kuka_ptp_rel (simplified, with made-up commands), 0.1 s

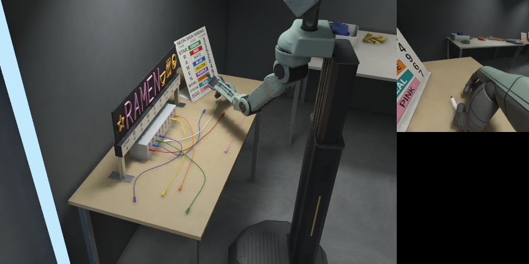R joints 56 33 56 -43 -67 111, 373 -668 880, 24 -42 -87, -84 -54 3, 17, tips 22 31 129, 23 81 131, 8 53 90, -14 48 79. Torso joints 718. Base. Camera 323 1687 2305, 7 -81 -59, -100 -9 0

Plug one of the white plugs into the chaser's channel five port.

PTP_REL {A1 -0.09, A2 0.48, A3 -1.26, A4 -0.25, A5 0.50, A6 0.65}
GRIP(16.5)
